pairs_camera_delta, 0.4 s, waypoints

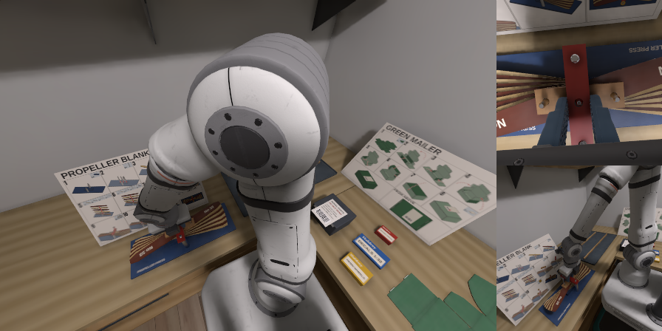R -246 212 580, -11 53 84, 90 -31 31, 23. Base. Camera 660, 0 -70 -71

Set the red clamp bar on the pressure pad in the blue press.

position x=+1 y=-1 z=-2 rotation rx=+0.0 ry=-0.4 rz=-0.4 grip=-23 | base forward=+0 left=+0 turn_left=+0.0
